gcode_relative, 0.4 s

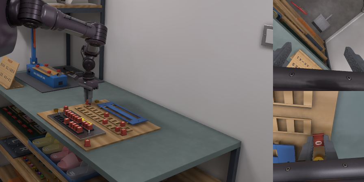R 505 -341 35, 0 0 -100, 55 83 0, 20. L 443 320 364, 0 0 -100, 0 100 0, 110. Base. Camera -1256 -801 683, 95 10 -31, 13 -99 5

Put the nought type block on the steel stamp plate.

T1 G91 G1 X0.3 Y0.1 Z13.2 A0.0 B0.0 C0.0 S0.0
